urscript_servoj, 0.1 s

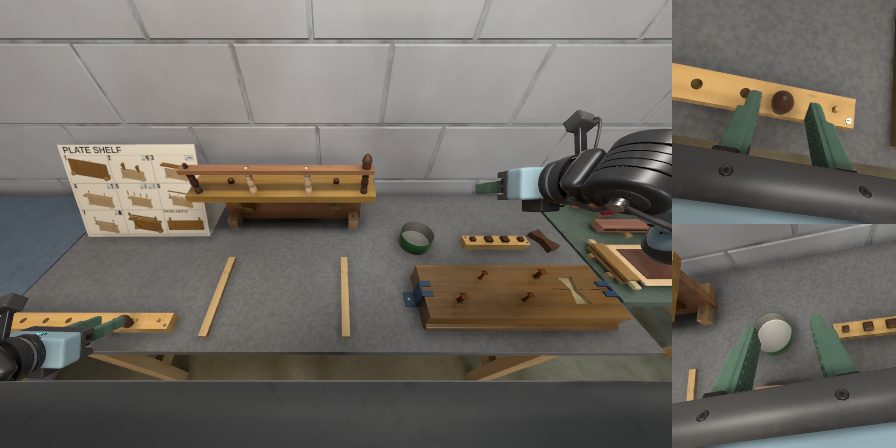R joints 81 72 -53 129 -125 72 51, 507 -322 1116, 74 6 -67, 8 -100 0, 46. L joints 104 115 -122 131 -142 28 41, 315 492 904, 66 -1 -76, -2 -100 -1, 41. Torso joints 477. Base. Head 0 47. Camera 144 0 1398, 68 0 -73, 0 -100 0
servoj([1.4111, 1.2570, -0.9290, 2.2541, -2.1876, 1.2648, 0.8965]) # right
rq_move(147) # right
servoj([1.8143, 2.0088, -2.1291, 2.2832, -2.4870, 0.4819, 0.7215]) # left
rq_move(160) # left
set_torso([0.477])
set_base([0.000, 0.000, 0.0000])
set_head([0.0004, 0.8200])

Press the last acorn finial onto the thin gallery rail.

servoj([1.8304, 1.9990, -2.1504, 2.2741, -2.5050, 0.4812, 0.7367]) # left
set_base([0.000, 0.000, -0.0004])
